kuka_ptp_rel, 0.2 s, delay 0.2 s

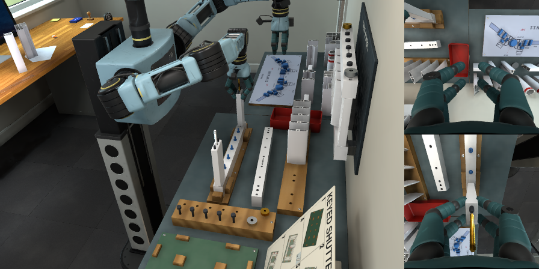R joints 108 -17 -98 79 -70 79 92, 322 179 183, -2 2 -100, -100 -2 2, 12, tips 19 -14 129, 19 14 130, -19 14 130, -19 -14 129. L joints 139 67 -125 99 -71 98 118, 448 366 289, 0 0 -100, -1 100 0, 22, tips 19 19 131, 19 -19 131, -19 -19 131, -19 19 131. Torso joints 656. Base. Camera 616 -1013 834, -30 77 -56, 95 30 -10

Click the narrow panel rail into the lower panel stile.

R: PTP_REL {A1 -0.44, A2 -0.19, A3 -0.48, A4 -0.15, A5 -0.26, A6 -0.41, A7 -0.06}
R: GRIP(0.0)
L: PTP_REL {A1 -0.12, A2 -0.12, A3 -0.02, A4 -0.23, A5 0.03, A6 -0.07, A7 -0.14}
L: GRIP(22.3)
